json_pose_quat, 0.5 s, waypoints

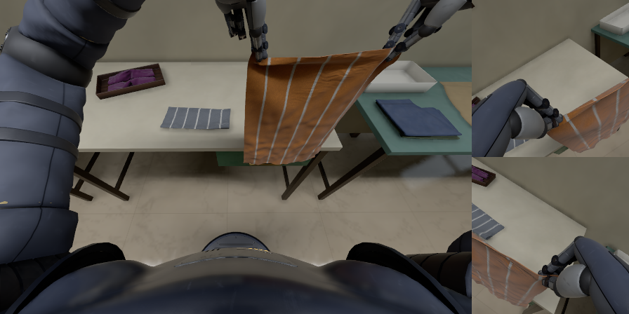R 477 -320 1246, -5 26 -97, 99 16 -1, 0, tips 14 43 124, 26 48 125, 6 51 126, -10 43 56, -22 42 51. L 472 -47 1246, -4 -26 -97, -99 12 1, 0, tips 16 -45 124, 26 -46 124, 7 -50 127, -10 -43 56, -22 -42 51. Base. Head 0 57. Camera 120 0 1403, 54 0 -84, 0 -100 0
{"right": {"position": [0.477, -0.320, 1.246], "rotation": [0.103, -0.641, -0.756, -0.083], "gripper": 0.000, "thumb": [0.014, 0.043, 0.124], "index": [0.026, 0.048, 0.125], "middle": [0.006, 0.051, 0.126], "ring": [-0.010, 0.043, 0.056], "little": [-0.022, 0.042, 0.051]}, "left": {"position": [0.472, -0.047, 1.246], "rotation": [0.101, 0.658, -0.741, 0.085], "gripper": 0.000, "thumb": [0.016, -0.045, 0.124], "index": [0.026, -0.046, 0.124], "middle": [0.007, -0.050, 0.127], "ring": [-0.010, -0.043, 0.056], "little": [-0.022, -0.042, 0.051]}, "base": [0.000, 0.000, 0.000], "head": [0.000, 1.001]}

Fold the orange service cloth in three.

{"right": {"position": [0.478, -0.321, 1.182], "rotation": [0.163, -0.630, -0.757, -0.058], "thumb": [0.018, 0.072, 0.110], "index": [0.019, 0.035, 0.119], "middle": [0.005, 0.036, 0.117], "ring": [-0.011, 0.043, 0.056], "little": [-0.021, 0.041, 0.052]}, "left": {"position": [0.474, -0.046, 1.191], "rotation": [0.137, 0.651, -0.745, 0.043], "thumb": [0.019, -0.072, 0.111], "index": [0.019, -0.036, 0.119], "middle": [0.004, -0.033, 0.117], "little": [-0.021, -0.041, 0.052]}}
